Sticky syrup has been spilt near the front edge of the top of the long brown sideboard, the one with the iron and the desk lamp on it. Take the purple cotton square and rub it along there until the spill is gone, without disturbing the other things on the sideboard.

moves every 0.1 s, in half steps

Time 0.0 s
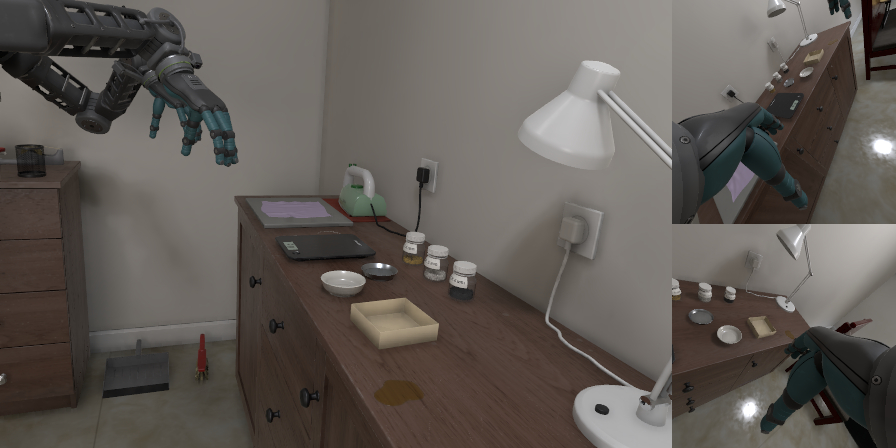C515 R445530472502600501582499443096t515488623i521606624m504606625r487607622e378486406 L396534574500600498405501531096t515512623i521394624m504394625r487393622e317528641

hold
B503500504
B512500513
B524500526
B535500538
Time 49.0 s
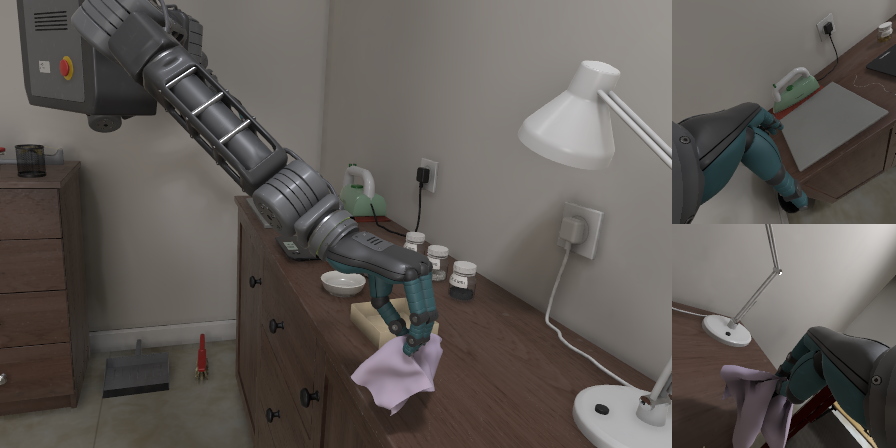C515 R527564378535591478577459452000t514534623i521546624m503544624r488547622e426481434 L418535646502600498404501473096t515512623i521394624m504394625r487393622e315529657

R490478439
R493488463
hold
R500500498
hold
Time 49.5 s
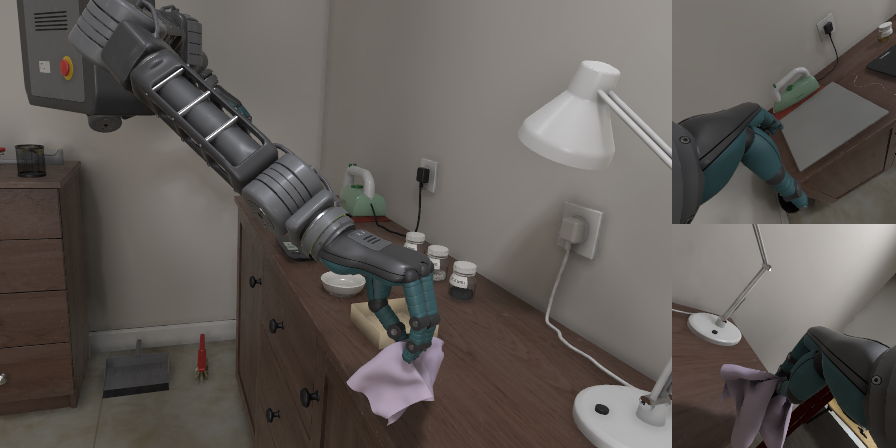C515 R526562371535591478577459452000t514534623i521546624m503544624r488547622e424485434 L418534646502600498404501473096t515512623i521394624m504394625r487393622e315529657

R500500500
hold
hold
hold
hold
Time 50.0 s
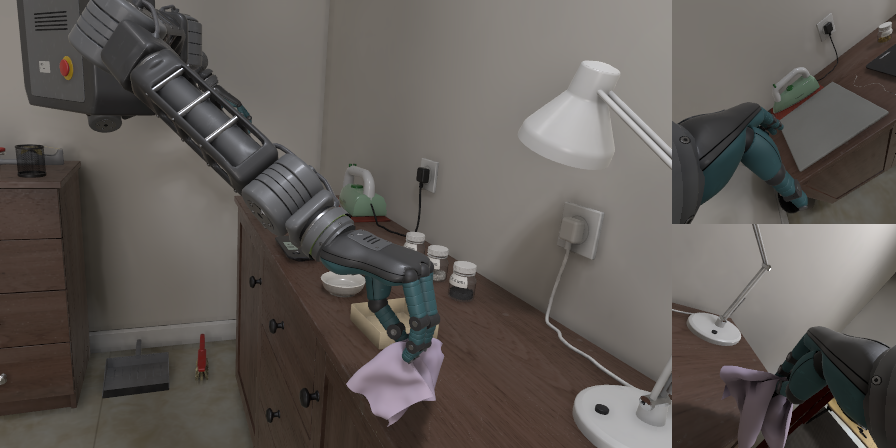C515 R526562371535591478577459452000t514534623i521546624m503544624r488547622e424485434 L418534646502600498404501473096t515512623i521394624m504394625r487393622e315529657

hold
hold
hold
hold
hold
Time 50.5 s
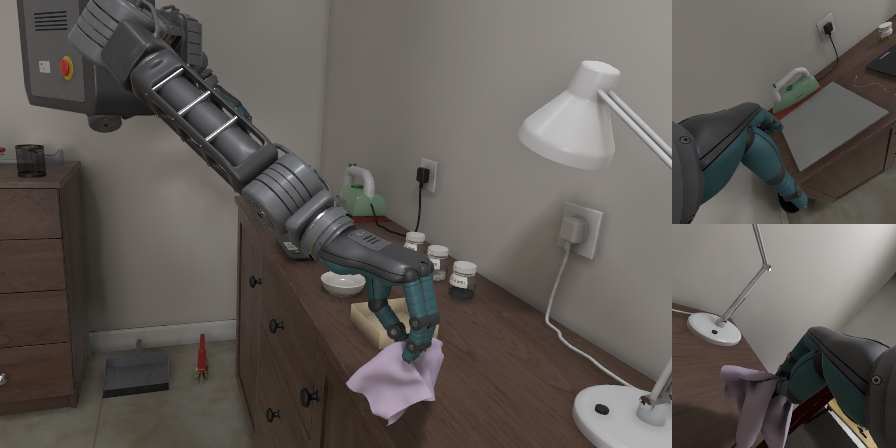C515 R526562371535591478577459452000t514534623i521546624m503544624r488547622e424485434 L418534646502600498404501473096t515512623i521394624m504394625r487393622e315529657

hold
hold
hold
hold
hold
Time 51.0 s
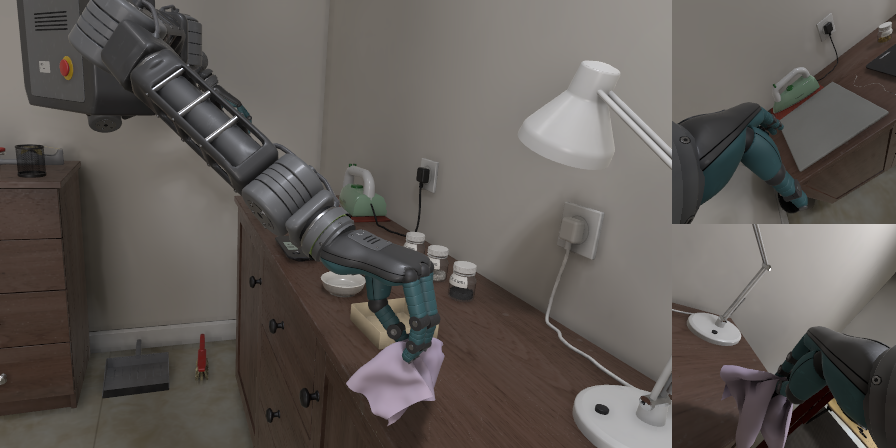C515 R526562371535591478577459452000t514534623i521546624m503544624r488547622e424485434 L418534646502600498404501473096t515512623i521394624m504394625r487393622e315529657

hold
hold
hold
hold
hold
